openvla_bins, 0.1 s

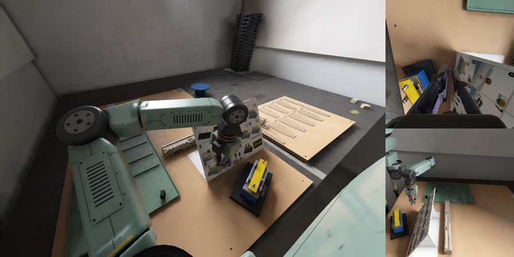R 110 142 521, 0 79 61, -59 -50 64, 11. Base. Camera 576, 0 -79 -62

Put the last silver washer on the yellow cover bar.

147 125 130 128 128 128 18 128 128 128
